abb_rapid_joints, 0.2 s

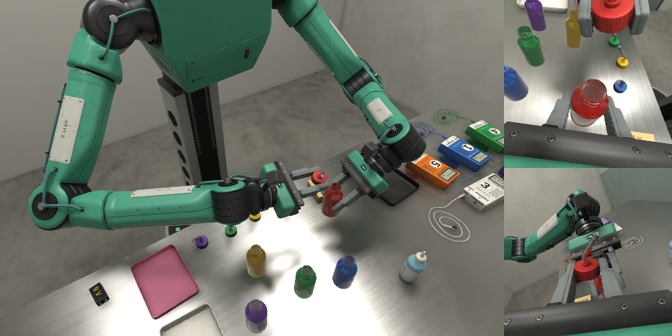R joints 30 41 -48 111 -71 30 -45, 537 -30 199, 24 96 -13, 93 -26 -25, 31. L joints 40 23 -45 90 -91 82 -65, 555 14 111, -24 -73 -64, -95 31 0, 43. Torso joints 712. Camera 834 -429 711, -57 42 -70, 61 79 -2
T_ROB_R: MoveAbsJ [29.7,41.1,-48.1,110.7,-70.9,30.4,-45.2], vmax, fine, tool0;
T_ROB_R: g_MoveTo 30.9;
T_ROB_L: MoveAbsJ [39.6,23.4,-44.5,89.6,-91.4,81.7,-64.9], vmax, fine, tool0;
T_ROB_L: g_MoveTo 43.0;
Set_torso [711.9];

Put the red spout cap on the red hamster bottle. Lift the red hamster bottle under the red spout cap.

T_ROB_R: MoveAbsJ [25.1,33.7,-46.2,108.0,-73.9,25.9,-60.8], vmax, fine, tool0;
T_ROB_R: g_MoveTo 21.2;
T_ROB_L: MoveAbsJ [39.7,23.4,-44.6,89.6,-91.4,81.7,-64.9], vmax, fine, tool0;
T_ROB_L: g_MoveTo 33.1;
